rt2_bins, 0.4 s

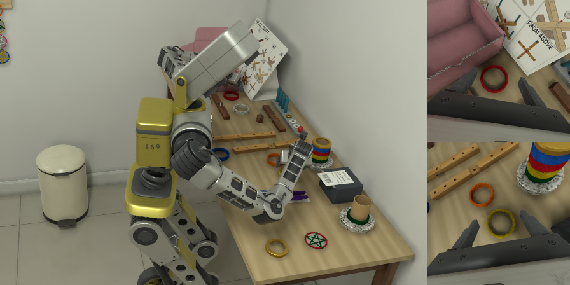R 441 157 836, 3 63 -78, 100 -6 0, 90. L 250 772 844, 34 52 -78, 84 -55 0, 90. Base. Camera 16 -1391 1947, 7 83 -55, 100 -2 8

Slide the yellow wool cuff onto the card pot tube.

0 128 128 128 128 128 128 47 127 130 124 128 128 130 47 128 128 128
